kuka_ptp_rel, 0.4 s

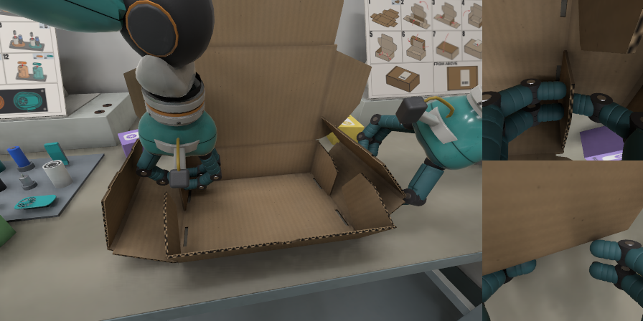R joints 77 77 -93 118 57 -31 74, 470 -208 55, 43 37 -82, 89 -5 44, 48, tips 0 -33 130, 12 32 131, -12 32 131. L joints 89 40 -92 106 63 -79 11, 458 92 41, 30 15 -94, -18 98 10, 0, tips 0 11 128, 12 -5 130, -12 -5 130. Torso joints 480. Base. Head 0 33. Camera 196 0 254, 84 0 -55, 0 -100 0

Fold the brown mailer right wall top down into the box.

R: PTP_REL {A1 3.65, A2 -3.43, A3 -0.74, A4 3.96, A5 -6.00, A6 -6.46, A7 -6.77}
R: GRIP(48.3)
L: SET_thumb({thumb_x 0.0, thumb_y 0.8, thumb_z 1.3})
L: SET_middle({middle_x 0.0, middle_y 1.1, middle_z -0.9})
